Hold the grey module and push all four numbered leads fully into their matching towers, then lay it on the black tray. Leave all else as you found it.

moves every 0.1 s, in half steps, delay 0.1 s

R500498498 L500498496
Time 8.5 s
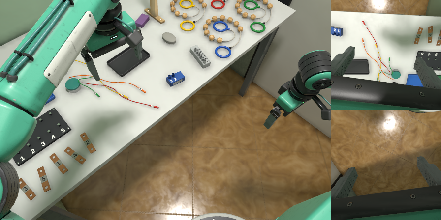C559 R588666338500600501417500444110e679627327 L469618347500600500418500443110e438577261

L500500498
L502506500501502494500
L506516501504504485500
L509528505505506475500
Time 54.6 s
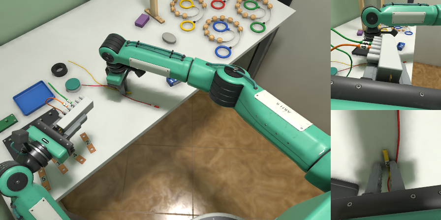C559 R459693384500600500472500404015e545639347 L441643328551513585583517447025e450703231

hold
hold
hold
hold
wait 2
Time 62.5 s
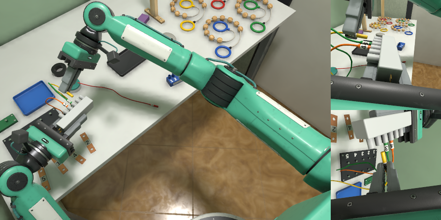C559 R429636341448560439479422441005e539636344 L441643329551513585583517447025e450703231

hold
R504498500
hold
hold
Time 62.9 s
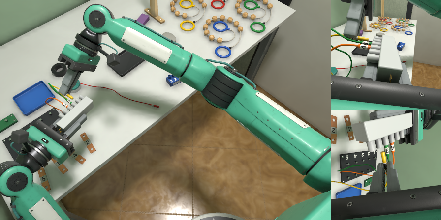C559 R429637341448560439479422440005e540637344 L441643328551513585583517447025e450703231

hold
hold
R510502499500502498500
R516504498
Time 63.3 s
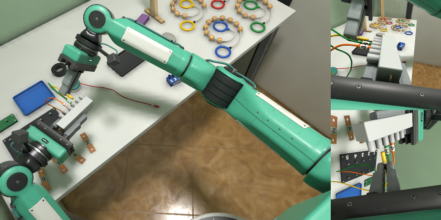C559 R429637341448561439479422440005e540637344 L441643328551513585583517447025e450703231

R516502496502502500500
R511500495
R509500493500500500500
R507500495
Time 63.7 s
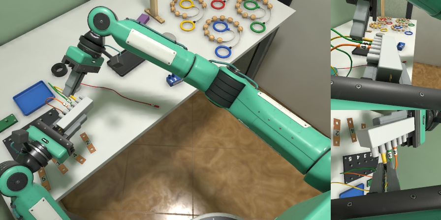C559 R432638340448561441477423440005e542639346 L441643329551513585583517447025e450703231

R506498497
hold
hold
R508498497
R511500493
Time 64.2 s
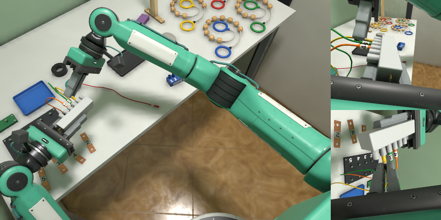C559 R432638340448561440477423441005e543640346 L441643328552513585583517447025e450703231

R517500490
R521502487
R524504483
R524504483
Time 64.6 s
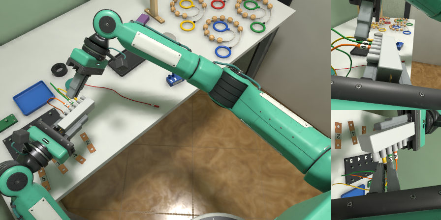C559 R435638338447561441477423441005e547643348 L442643328554514583581518445025e450703231

R520504483
R516502486
R507502491
R500500496
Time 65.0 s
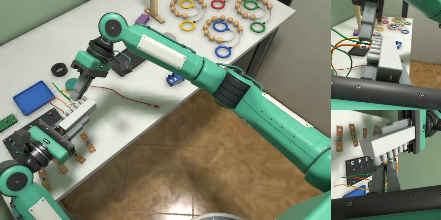C559 R437639337446561442477423441005e548645348 L443643328555514582580518443025e450703231

R494498499
R494498501
R498498500
hold
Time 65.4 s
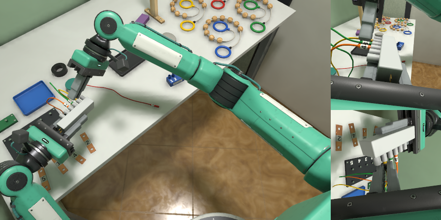C559 R435639338448561440477423441005e545643347 L441643328552514584582517446025e450703231

hold
hold
hold
hold
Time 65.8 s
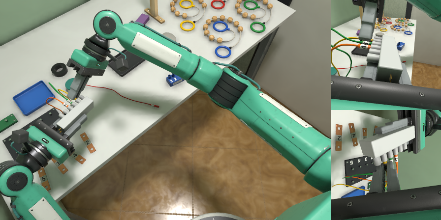C559 R435639338448561440477423441005e545642347 L441643328552514584583517446025e450703231

R500496500
R496496502
hold
R500498502500500500510
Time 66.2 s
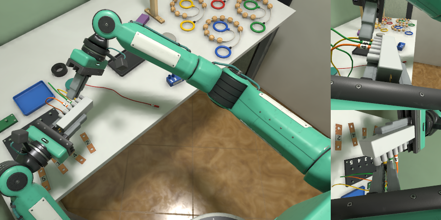C559 R434638338448561440477423441005e544642347 L441643329551513585583517447025e450703231

hold
hold
hold
R504496498
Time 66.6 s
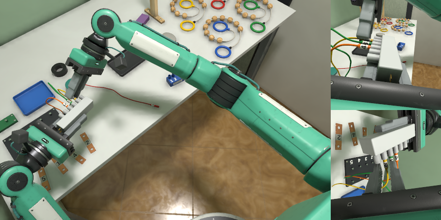C559 R434638339449561440477423441015e544641346 L441643329551513585583517447025e450703231

R510494501
R519494506502500500500
R532500516508500497500
R546512527513498492503
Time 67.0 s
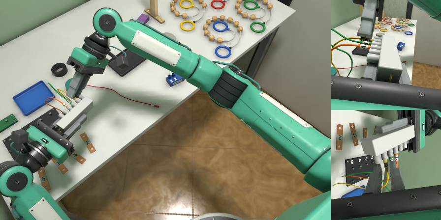C559 R435638339449562440477423440015e545641347 L441643328552513585583517447025e450703231

R559532535522496485500
R571554540530496480500e548494528
R579568539534496478500
R582576540535494475500
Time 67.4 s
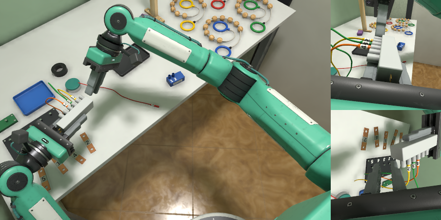C559 R450647348459578453470439426018e557641354 L441643328551513585583517447025e450703231

R582580540537492473500
R582578540537492473500
R584576540535494473500
R582574540535494472500
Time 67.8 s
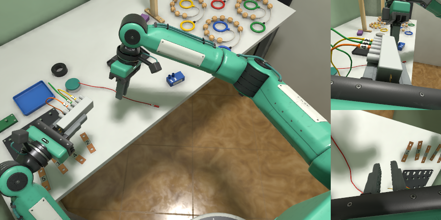C559 R465663356475593472465464413018e566643357 L441643329552513585583517447025e450703231

R575574539533492474500
R564574532527494476500e533506508
R547570522520496483500e525508505
R530558514513496490500
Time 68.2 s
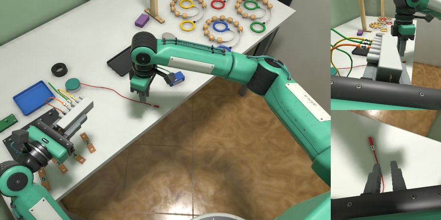C559 R483681365496600496466495406018e577645360 L441643329551514585583517447025e450703231

R517542506
R504524500502500498500
R500510498
hold
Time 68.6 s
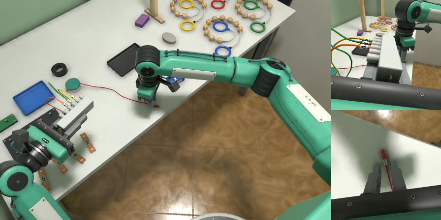C559 R486690366500600500467500406018e578647360 L441643329551514585583517447025e450703231

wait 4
R500498498
hold
hold
hold
R500502500
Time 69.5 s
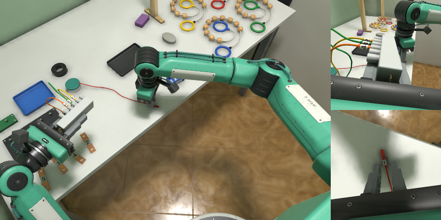C559 R486690366500600500467500406018e578647360 L441643329551514585583517447025e450703231

R498508502500498500500
R498512500
R498514500500498500500
R500512500
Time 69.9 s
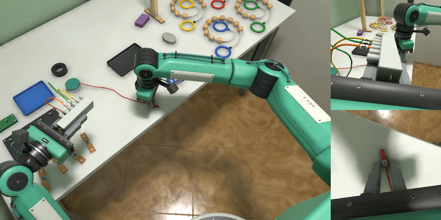C559 R485693367500600500468500405018e577648360 L441643329551514585583517447025e450703231

R502506500
hold
R502500498
hold
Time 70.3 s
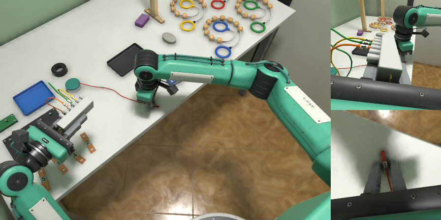C559 R485694367500600500468500405018e577649359 L441643329551514585583517447025e450703231

hold
R500496500500500500482
hold
R502498498
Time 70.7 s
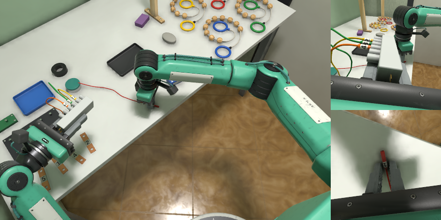C559 R485694367500600500468500405006e577649359 L441643329551514585583517447025e450703231

hold
R502498498
R502490500
R500476498
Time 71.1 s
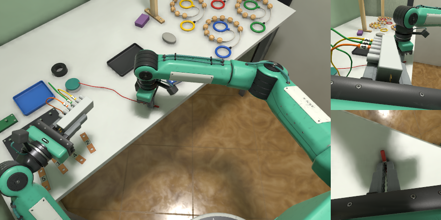C559 R485694367500600500468500405005e577649359 L441643329551514585583517447025e450703231

R498458496498500502500
R489442495497500504500
R475430491491502509500
R458422485484504514500
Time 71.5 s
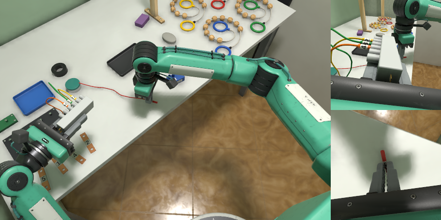C559 R482682366496600496468495405005e575645360 L441643329551514585583517447025e450703231

R439422479476506519500
R426422475470506522500
R420422474469506524500e445484483
R420424472469506526500e447482482
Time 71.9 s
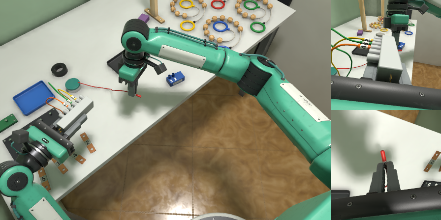C559 R468667362483596479466474410005e567642358 L441643329551514585583517447025e450703231

R420422472467508526500
R420420474467508524500
R420422474467506524500
R422424473467506524500
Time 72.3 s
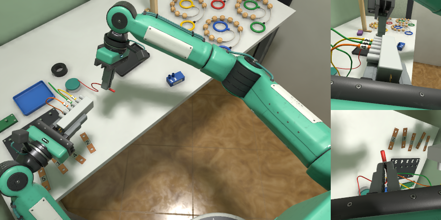C559 R450650356464583458469447421005e555637354 L441643329551514585583517447025e450704231

R428428473468506522500
R436438472472506520500
R452458472480504515500
R470480471487502510500
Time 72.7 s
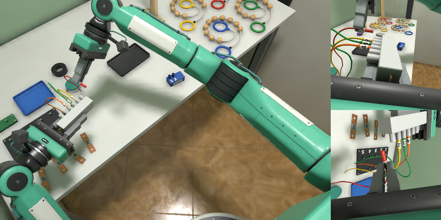C559 R435636350451566443476426437005e543633347 L441643329551513585583517447025e450704231

R486498471493502507500
R497510474
R504512481
R504508487
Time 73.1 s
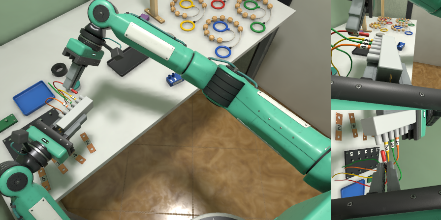C559 R431637345448561440478423440005e541636345 L441643328551513585583517447025e450704231

hold
hold
R502498498
hold
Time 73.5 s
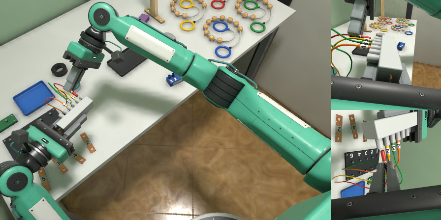C559 R431638344448561440478423440005e541638345 L441643328551513585583517447025e450704231

R504498498
R508498499500502500500e507498505
R512498501
R514498498500502500500
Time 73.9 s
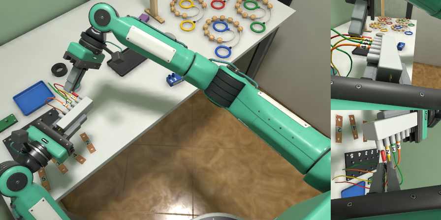C559 R432638344447561441478423441005e542638345 L441643328552513585583517447025e450703231

R512502497
R509500495
R507498495
R505498495
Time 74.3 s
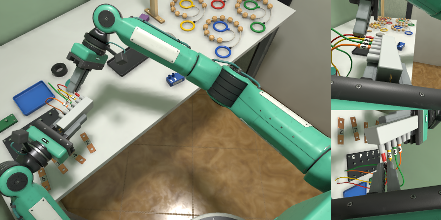C559 R434638343447561441477423441005e544640347 L441643328552513585583517447025e450703231

hold
hold
R507498495
R511498493
R517500490
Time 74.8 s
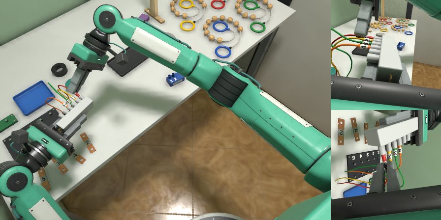C559 R434638343447561441477423441005e545640347 L441643328552513584583517447025e450703231

R520502485
R524504483
R524504481
R520502483
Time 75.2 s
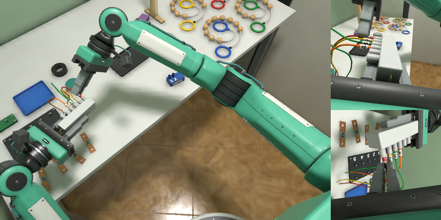C559 R437639341446561442477423441005e548643349 L442643328554514583581518444025e450703231

R514502486
R505500491
R498498496
R492498499
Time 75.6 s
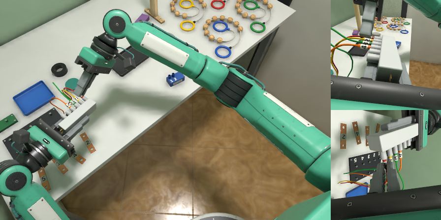C559 R438639341445561442477423441005e549644349 L442643328555514583581518444025e450703231

R492498501
R496496500
hold
hold
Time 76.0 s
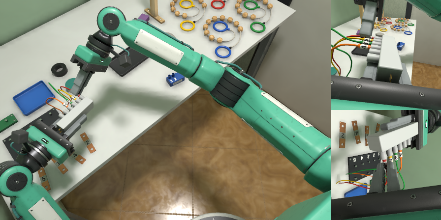C559 R436639342447561441477423441005e547642348 L441643328552513585583517447025e450703231

hold
R500498500
R498496500
R498496500
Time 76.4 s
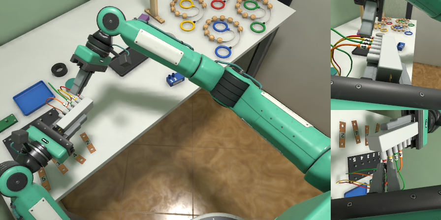C559 R436639342447561441477423441005e546642348 L441643328551513585583517447025e450703231

R500496500500500500510
hold
hold
hold
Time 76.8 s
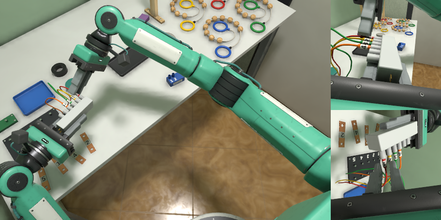C559 R435638342448561441477423441015e545641347 L441643329551513585583517447025e450704231

R504498500
R510494503
R517490508500500500504
R527486523 L504496500502502504500
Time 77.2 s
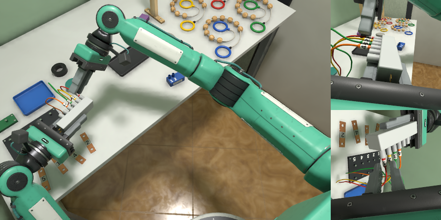C559 R436638343447561441477423441019e546641348 L441643328552513585583517447025e450703231

R535484536502498502509 L504496501503504506500
R541488539507492505500 L505494505505510509500
R544494533509484507509 L507494507508514515500
R542498517513474508500 L509494511510516519500
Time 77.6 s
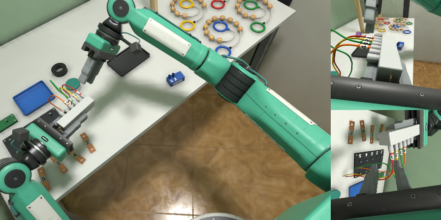C559 R444635350449562440481424437037e550640350 L441642329555514582579524443025e449702232

R540500499518466512509e507486507 L509490511513518521500
R537500487518462514500 L507490511513520521500
R536500485516460514510 L507490511515522520500
R536502483516458516500 L509492511517522520500
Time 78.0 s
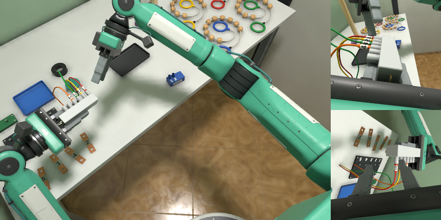C559 R452636350459565436505432427055e553638352 L443641332564516575565540436025e445698235

R536502483514458516500 L509490511518520518500
R534502486510462515500 L509490511520520516500
R529500486508468513500e504490503 L510490513520520516500
R521500489505478509500e509486507 L509490511520520514500
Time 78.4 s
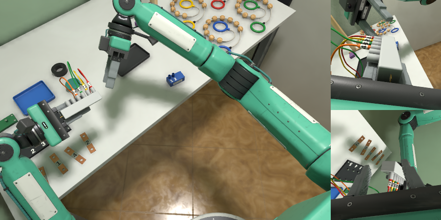C559 R460637347473568432538442428056e554638353 L445639335575515565546559434025e443692242

R515498494503486506500e505486505 L509490511522520513500
L507490511524520511500
L507488511523518509500
L507490509521516509500
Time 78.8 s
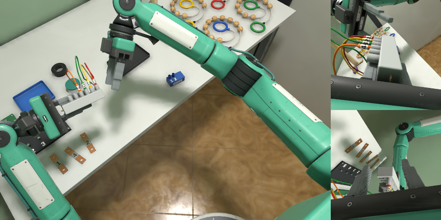C559 R461637346475568431544444430056e555637354 L446638338582512556532572438025e442689246

L507492507519514508500
L504492503515510504500
L502494502508504503500
L502496500504502501500
